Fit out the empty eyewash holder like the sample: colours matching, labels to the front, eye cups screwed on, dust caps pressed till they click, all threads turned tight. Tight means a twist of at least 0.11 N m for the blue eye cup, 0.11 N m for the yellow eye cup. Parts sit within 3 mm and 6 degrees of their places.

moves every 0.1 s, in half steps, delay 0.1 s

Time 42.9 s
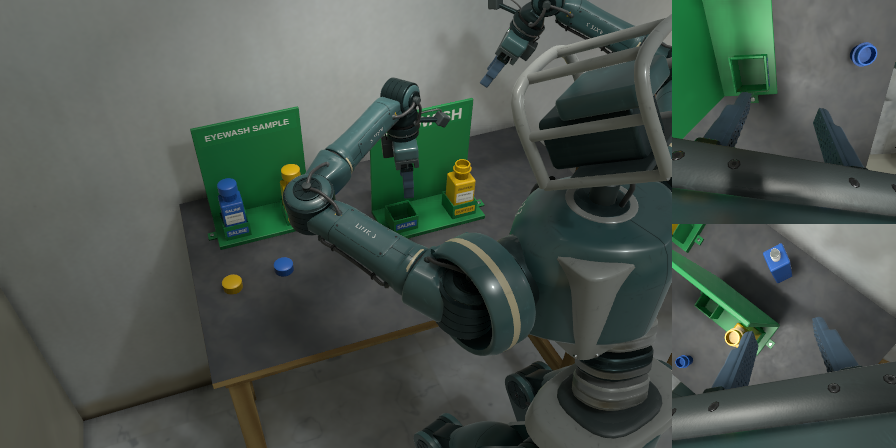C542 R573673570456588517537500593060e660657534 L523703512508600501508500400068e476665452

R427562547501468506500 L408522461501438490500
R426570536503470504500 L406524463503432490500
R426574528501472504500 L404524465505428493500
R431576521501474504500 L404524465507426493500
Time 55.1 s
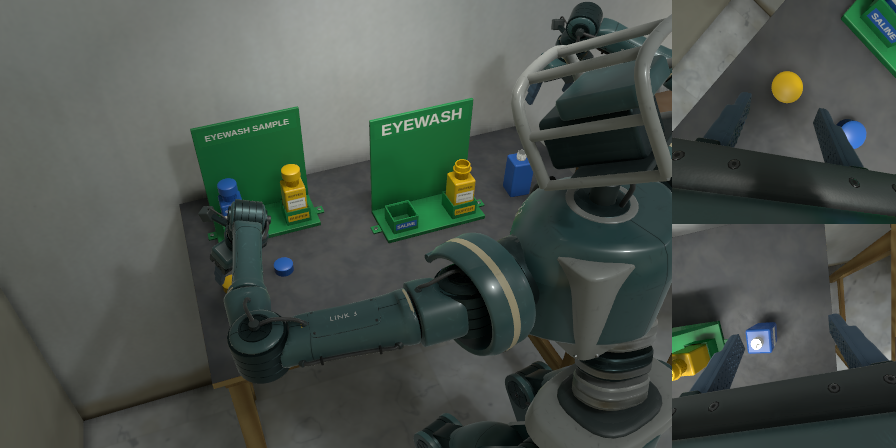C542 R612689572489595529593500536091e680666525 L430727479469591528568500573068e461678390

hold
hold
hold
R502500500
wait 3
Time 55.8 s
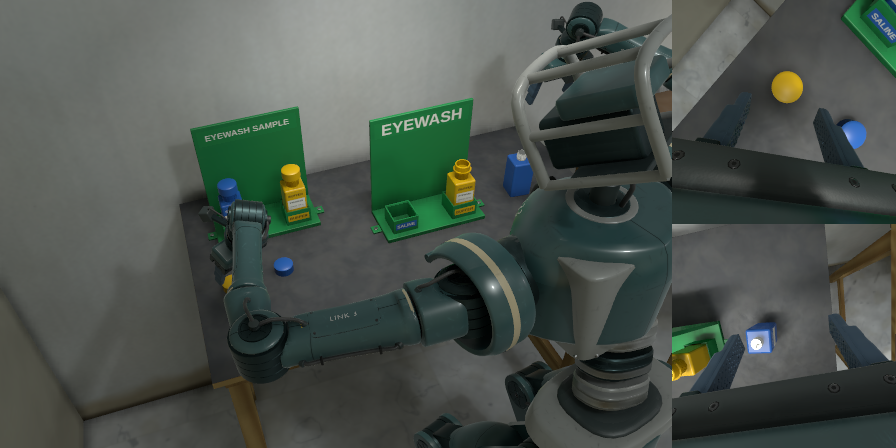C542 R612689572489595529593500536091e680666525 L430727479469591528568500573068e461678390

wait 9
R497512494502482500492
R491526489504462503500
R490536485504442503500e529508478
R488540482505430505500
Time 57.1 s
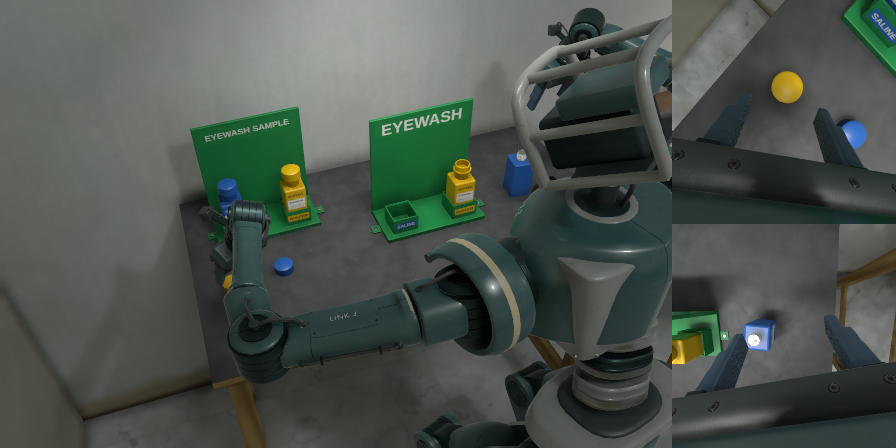C542 R610692570483595528585500553083e682668524 L430727479469591528568500573068e461678390

R487538480505424507500
R487538478503420506500
R489538478503418506500
R489538478503420506500
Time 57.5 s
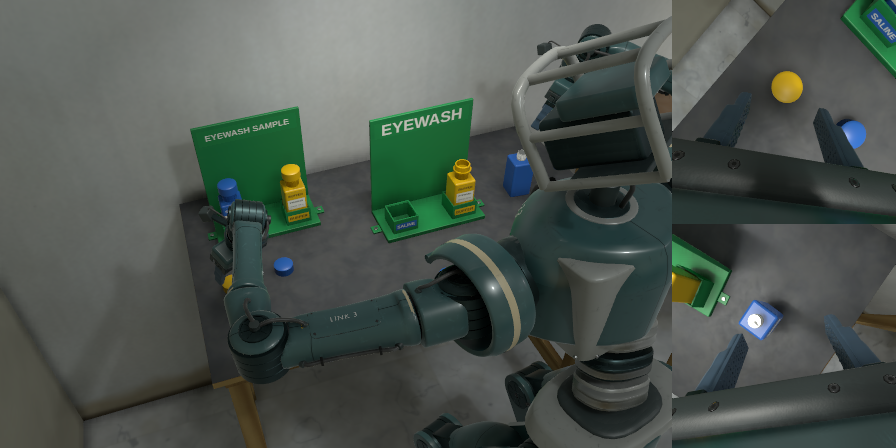C542 R608701566467593516543500590083e688670519 L430727479469591528568500573068e461678390

R491538477503424506500
R491536477501432506500
R494530481499448506500
R496524487499464504500
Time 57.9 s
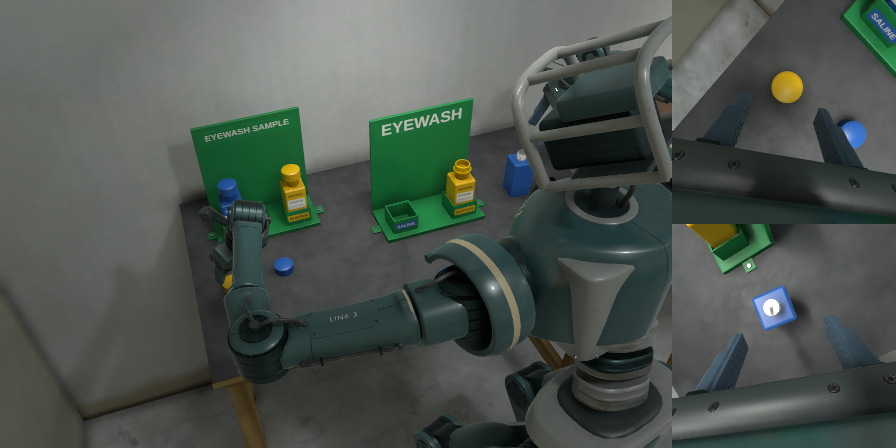C542 R606709561459591497492500600083e689673519 L430727479469591528568500573068e461678390

R499514494500480502500
hold
R500500500
hold
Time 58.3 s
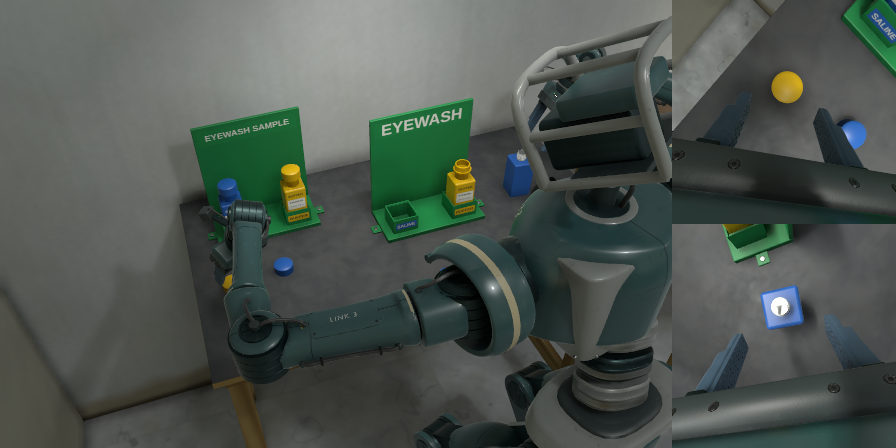C542 R606711560458590491479500598083e688674519 L430727479469591528568500573068e461678390

R498504500
R490522497
R480544495
R473564492
R469572492
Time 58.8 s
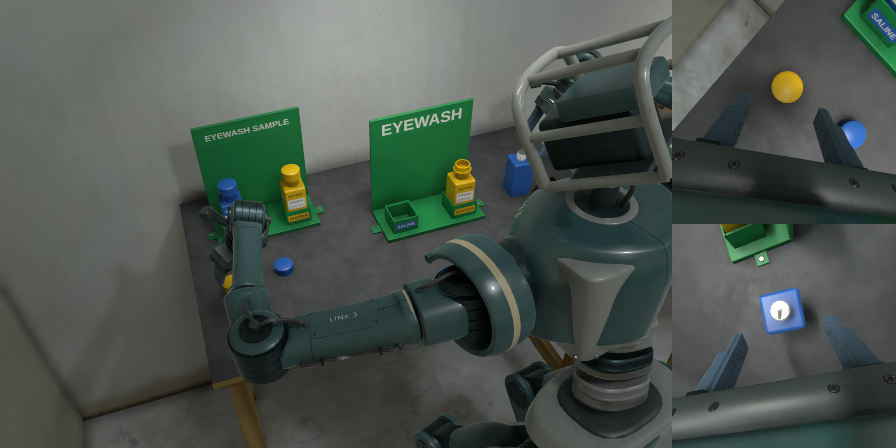C542 R604716559458591491479500598083e687675520 L430727479469591528568500573068e461678390

R471568492e484512512
R475556495e487508510
R480546495
R486536498
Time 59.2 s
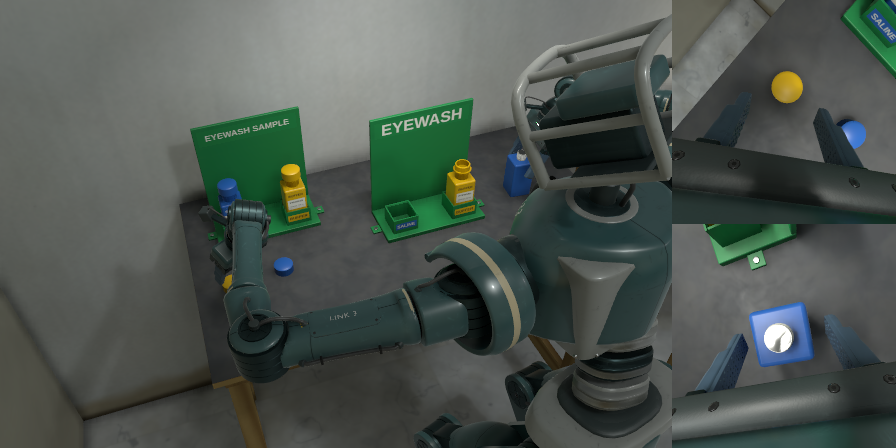C542 R597730557458590491479500598083e684677522 L430727479469591528568500573068e461677390

R492518499
R496504499
hold
R500500500500502498462
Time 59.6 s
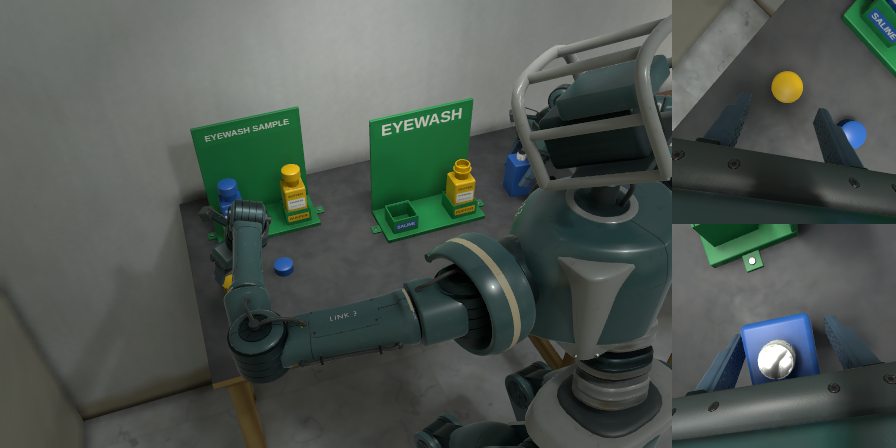C542 R595735557458590491479500598083e683679523 L430727479469591528568500573068e461678390

hold
R500500500500500500500
hold
hold
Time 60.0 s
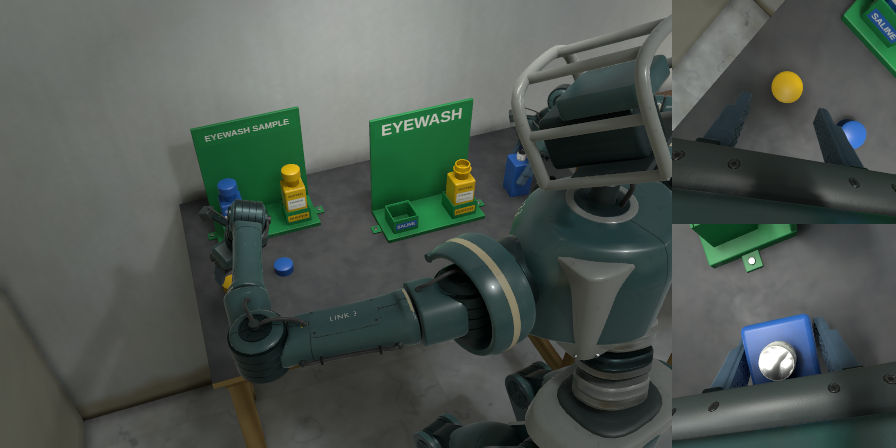C542 R595735557459591491480500598057e683679523 L430727479469591528568500573068e461678390

hold
hold
hold
R497476492500500500492
R493452481500502500500
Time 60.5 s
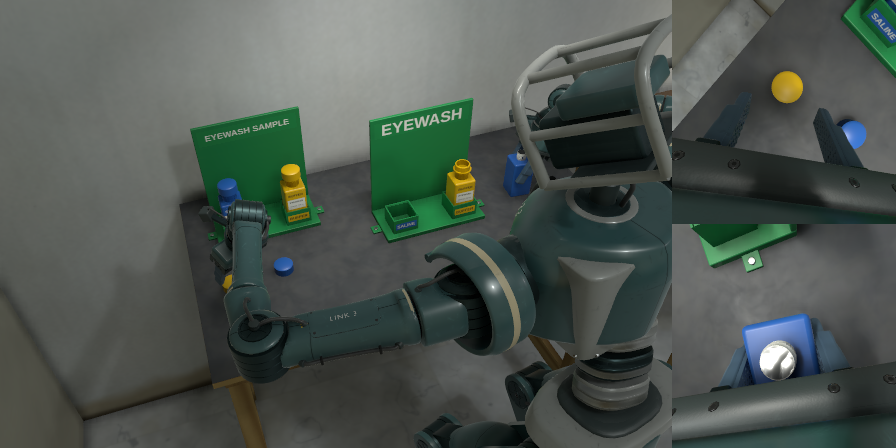C542 R595735557459591491480500598051e683679523 L430727479469591528568500573068e461678390

R480442455502514500500
R469448429500528500500
R461454414500538500504
R460460410500542500500
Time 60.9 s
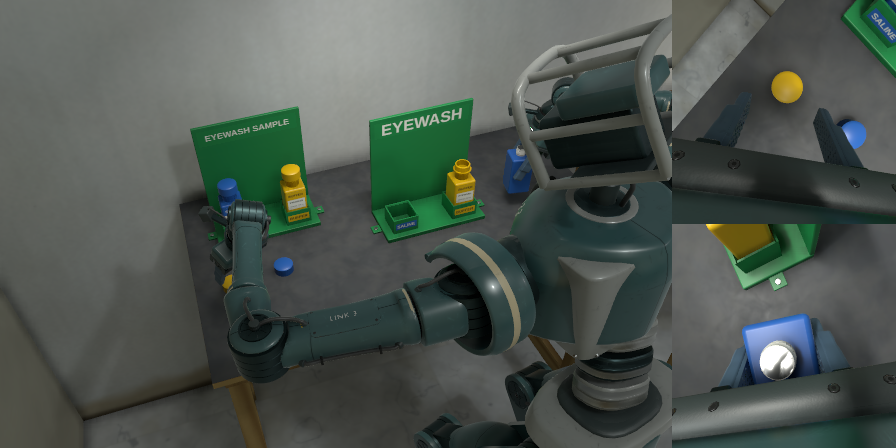C542 R590723546458591498494500600050e685676522 L430727479469591528568500573068e461678390

R456466407500548500500
R454468411498552500500e451484536
R440472419498554500500
R428476432498556500500
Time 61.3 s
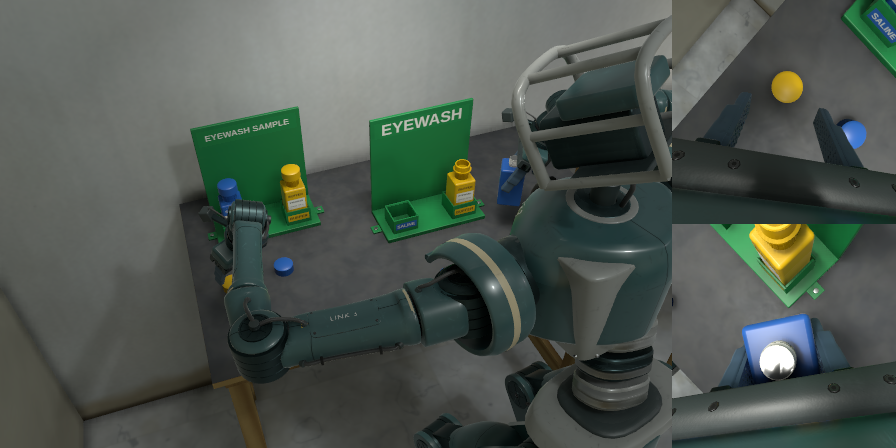C542 R581716526460591513529499596051e680674526 L430727479469591528568500573068e461678390

R414482448498558500500
R404490465500558500500
R397498482500556502500
R393502498500556502500
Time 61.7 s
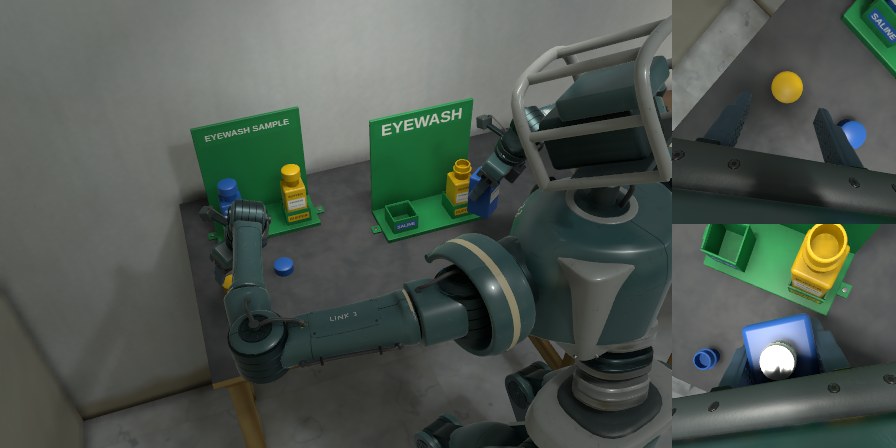C542 R562713516469591528565499576051e649671538 L430727479469591528568500573068e461678390

R394508510500552500500
R395512518500548500500
R402512521500544502500
R409512520500538502500
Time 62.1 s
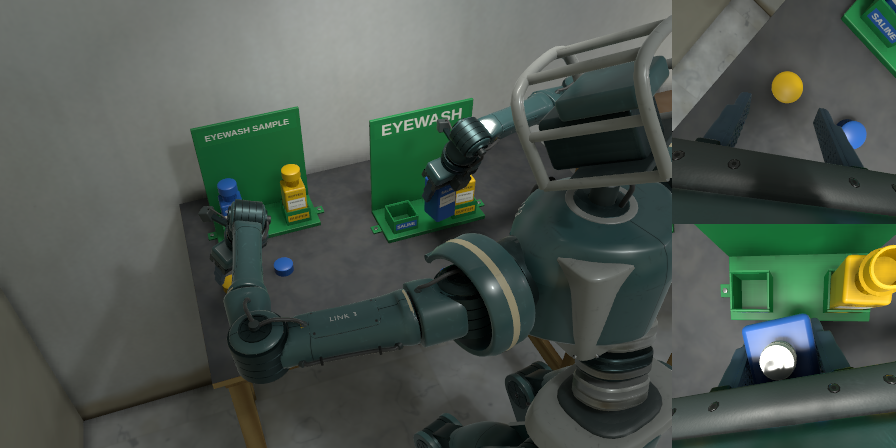C542 R539715519481591538588499547051e618670537 L430727479469591528568500573068e461678390

R429510515500526502500
R452506512500516502500
R475502507
R492500501498502500500
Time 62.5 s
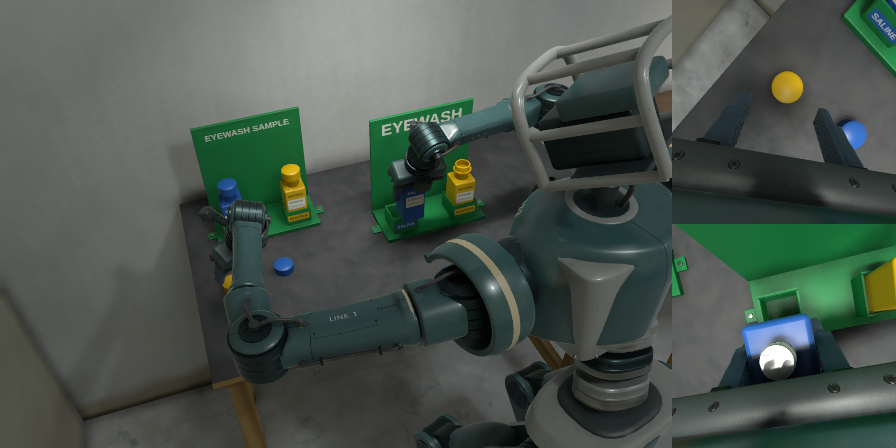C542 R525717522487590541595500530051e602671532 L430727479469591528568500573068e461678390

R500500500
R502500500500500500500
R499500504
R494504517
